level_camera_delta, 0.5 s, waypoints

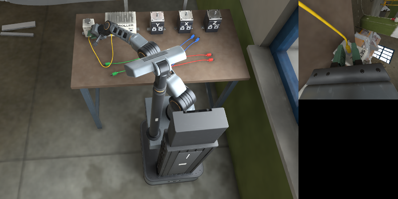R -341 1247 1096, -77 60 23, -62 -78 -4, 21. Base. Camera 2163, 2 89 45, 100 -3 0

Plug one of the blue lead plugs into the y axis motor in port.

R590450470501518482513 B500500500
